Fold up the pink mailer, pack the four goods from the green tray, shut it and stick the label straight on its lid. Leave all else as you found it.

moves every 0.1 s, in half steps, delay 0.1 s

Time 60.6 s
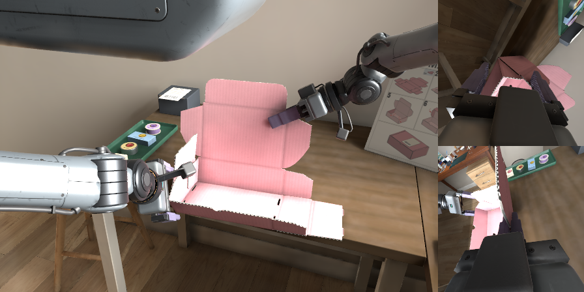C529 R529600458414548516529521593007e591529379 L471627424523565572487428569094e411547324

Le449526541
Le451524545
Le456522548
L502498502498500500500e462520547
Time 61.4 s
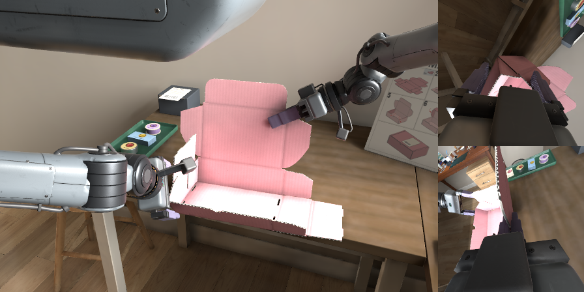C529 R529600458414548516529521593007e591529379 L471626424521570569488432573094e396554338

R496500486508500497500 L510488517484500504500
R496500482510500497500 L512494529
R495500480512500496500 L512498533
R493502479512498496500 L516498532500500500500
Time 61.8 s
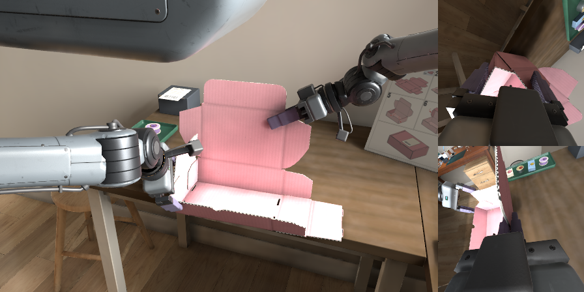C529 R528599456415549519530515594007e594530374 L473623427519577560489441580094e401557339

R493502479510498497500 L523500525
R493502479510498497500e513496476 L528500516500500500500
R493502481508498497500 L537502505494500501500
R494502487504498498500 L546504496486500504500
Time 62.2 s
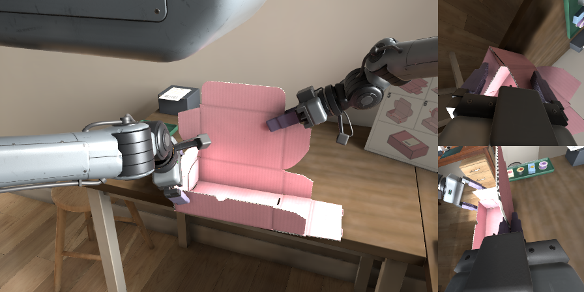C529 R527599452416549524530505595007e597530367 L477623433518578560489441580094e406559343

L548510494479500507500
R493504495 L544516494473502508500e568516529
L532518498469502508500e562516540
L520520499467502510500e552518556
